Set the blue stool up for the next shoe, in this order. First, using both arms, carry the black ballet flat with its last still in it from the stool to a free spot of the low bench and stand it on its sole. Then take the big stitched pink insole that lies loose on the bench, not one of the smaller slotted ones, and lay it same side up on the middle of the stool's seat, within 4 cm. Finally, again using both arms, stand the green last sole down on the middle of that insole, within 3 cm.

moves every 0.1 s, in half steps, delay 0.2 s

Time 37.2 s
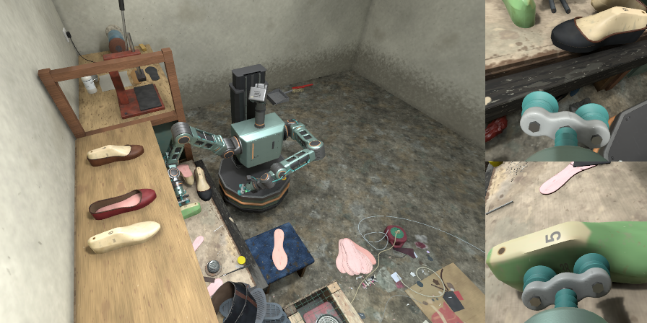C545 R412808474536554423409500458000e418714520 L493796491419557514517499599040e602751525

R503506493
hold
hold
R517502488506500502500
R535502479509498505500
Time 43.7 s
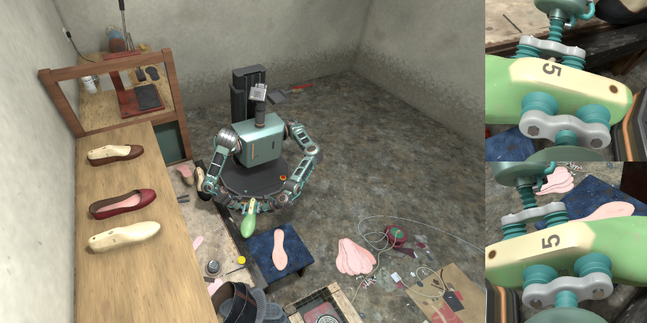C545 R505803458573568491485503401000e480708500 L516803462419557516520502598000e599757523

R601508445497496510500e565526493 L597496447502498494500
R600518455e566532491 L598508458
R597532468498496509500e566538488 L595522471502498491500
R583560489498496509500 L580548492502496491500
R565582511498494509500 L561572513
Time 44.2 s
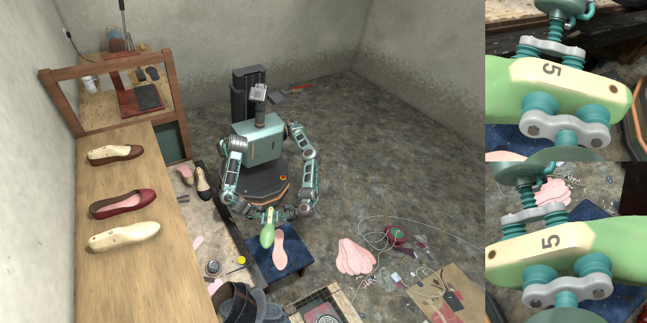C545 R530803443573568492487502401000e492715496 L541804448419557514518502598000e596764522

R542602524 L541592525502498494500
R526610528498496509500 L525596530502498494500
R517612524498496509500e543566475 L516600525
R515614517e543574475 L512602517502500494500
R514614508498498512500 L514602508502500494500
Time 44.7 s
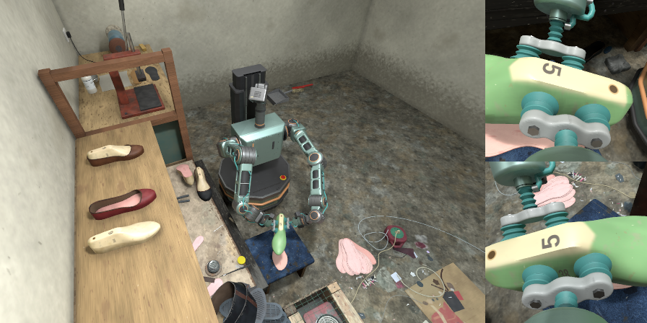C545 R544823445574567494490502401000e502729489 L555824450419557511515502599000e608772523

R513608503 L512596502
R511588499497498510500 L511576499
R510570498 L508558496
R505548497 L505536497
R501534498 L501522498
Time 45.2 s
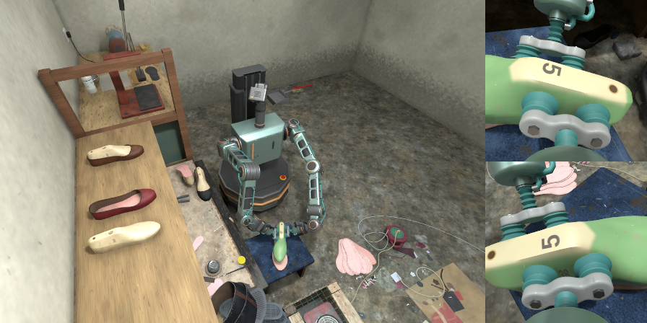C545 R548849447574567495492502400000e506748481 L559850452418557510514502599000e605789524

R500520500
L500498500
hold
hold
R502506501498500509530 L497496500502502494530
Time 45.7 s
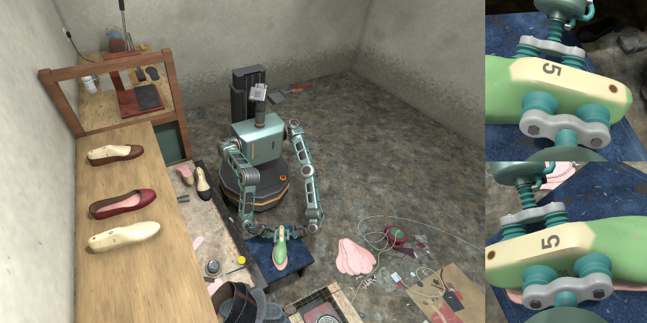C545 R548856446574567495492502400000e506755479 L559856452419557510513502599000e599796524

hold
R502506501
hold
hold
hold
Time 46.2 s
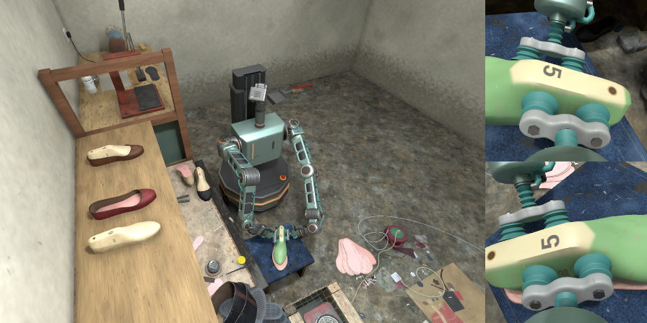C545 R548857447573568495491501400040e506755479 L559856451419558510514502599040e599796524

R500500500 L502500501
R494496501 L506496499
R489486501 L515488497
R473458502e495464509 L538472494
R461430504499502502500 L559456493501498498500
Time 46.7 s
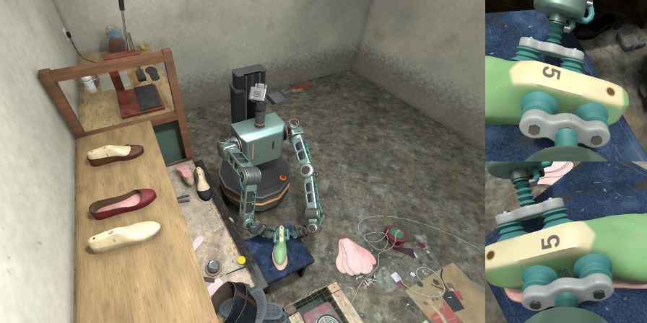C545 R548857447571570494492501400040e507754480 L560856452420559511514501599040e598795523

R456420513499514507500 L567454492498496493500
R460424522502526514500 L562462493494496488500
R465426521505528517500 L558466495494494488500
R473428514507522513500e515424558 L549468496496494489500
R487444494507500503500e490462522 L525476497500498497500
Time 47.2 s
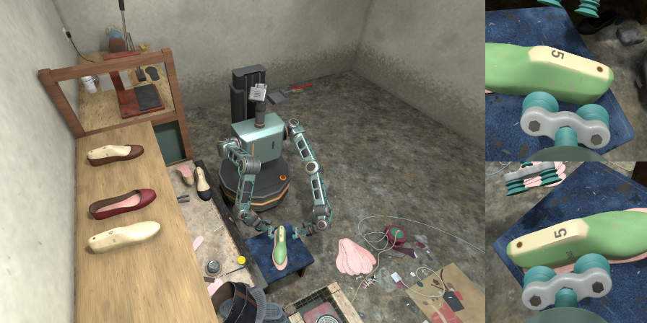C545 R539841449567573488482500402040e507737487 L573847450423563509512502599040e607787524

R498464480505480494500e468496485 L503486500503502502500
R502484481502480491500 L493498499
hold
hold
R500500500
